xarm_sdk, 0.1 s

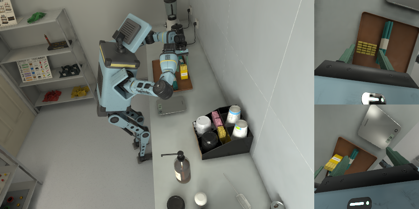R 382 -278 248, 0 0 -100, -86 -50 0, 109. L 555 -55 144, -10 -41 -91, -97 25 -1, 66. Base. Camera 2 -1464 1165, 13 71 -69, 94 -32 -15
right.set_servo_cartesian([381.8, -277.9, 248.4, 179.8, 0.0, -59.9])
right.set_gripper_position(842)
left.set_servo_cartesian([554.6, -55.1, 143.7, -179.3, -25.0, -104.9])
left.set_gripper_position(513)
base.move(0.0, 0.0, 0.0)

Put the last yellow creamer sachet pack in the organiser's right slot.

right.set_servo_cartesian([381.7, -277.9, 248.4, 179.8, 0.0, -59.8])
left.set_servo_cartesian([554.6, -55.0, 143.7, -179.3, -24.9, -104.9])
left.set_gripper_position(501)
base.move(0.0, -0.2, 0.0)
